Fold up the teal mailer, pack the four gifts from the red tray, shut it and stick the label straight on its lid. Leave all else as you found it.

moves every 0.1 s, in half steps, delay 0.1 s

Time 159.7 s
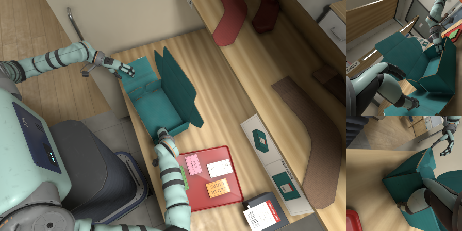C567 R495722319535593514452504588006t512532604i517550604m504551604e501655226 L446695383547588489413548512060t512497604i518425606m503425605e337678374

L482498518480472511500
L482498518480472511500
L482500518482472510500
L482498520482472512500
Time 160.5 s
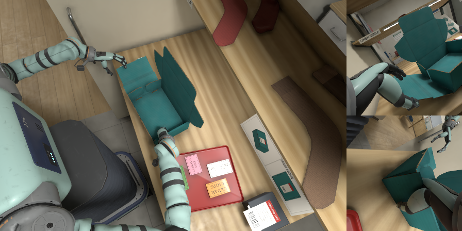C567 R495722319535593514452504588006t512532604i517550604m504551604e501655226 L436695391540589480413530461060t512497604i518425606m503425605e330678369

L481512525486480509500e493500495
L482524529489486506500
L482530531495492505500
L488520521
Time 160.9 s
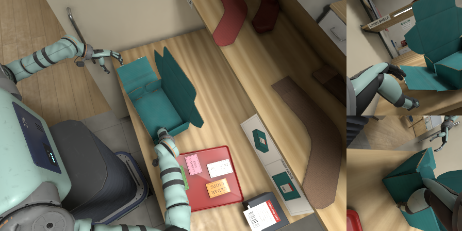C567 R495722319535593514452504588006t512532604i517550604m504551604e501655226 L431699397538589476419520445060t512497604i518425606m503425605e329678368

hold
hold
hold
hold
hold
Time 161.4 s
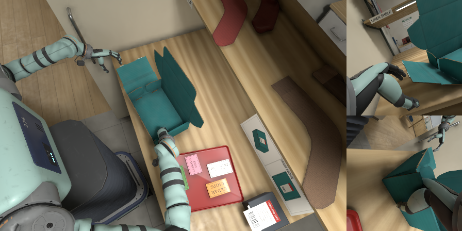C567 R495722319535593514452504588006t512532604i517550604m504551604e501655226 L429701399537590476419519444060t512497604i518425606m503425605e328677368

L505498497
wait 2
L504498499
hold
L504502499
L502522498500498500500
